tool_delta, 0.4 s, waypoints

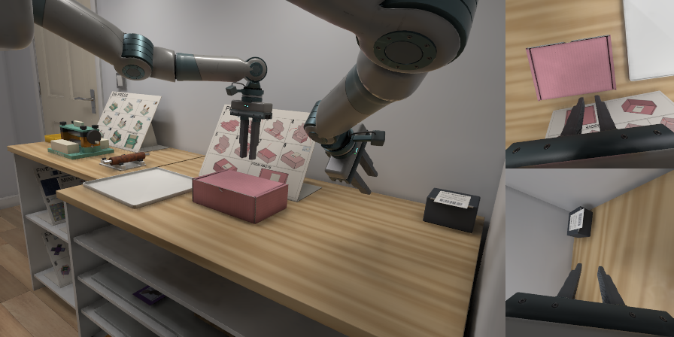R 297 241 814, 58 62 53, -40 78 -48, 39. L -6 239 1052, -4 100 -4, -79 0 61, 26. Base. Camera 375, 1 26 97, 100 -4 0

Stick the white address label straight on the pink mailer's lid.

R634456604536508504500 L500500500 B500500500
